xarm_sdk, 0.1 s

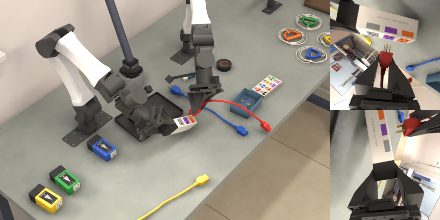R 345 -187 104, 69 35 -63, 47 45 76, 48. L 380 -77 118, 46 -42 -78, -4 87 -49, 27. Camera 1185 -1160 1387, -48 55 -68, 76 65 -2
right.set_servo_cartesian([344.7, -186.8, 103.6, 129.9, 8.6, 124.1])
right.set_gripper_position(541)
left.set_servo_cartesian([380.1, -76.6, 117.9, -147.6, 22.8, -163.6])
left.set_gripper_position(306)

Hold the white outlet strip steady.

right.set_servo_cartesian([344.5, -186.9, 103.7, 129.9, 8.6, 124.0])
right.set_gripper_position(428)
left.set_servo_cartesian([379.2, -77.6, 115.0, -147.4, 22.7, -163.5])
left.set_gripper_position(193)
